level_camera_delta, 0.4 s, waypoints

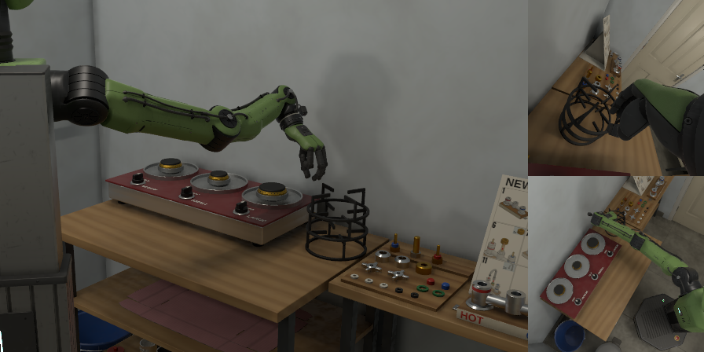R 142 558 1794, 5 100 -8, 64 -10 -76, 19, tips 15 30 123, 24 64 125, 6 65 124, -10 40 65. Base. Camera 1559, 1 30 95, 100 -2 0

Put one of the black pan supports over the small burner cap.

R534498447497519496502t500499502i500501501m500500501r500500500 B500500500
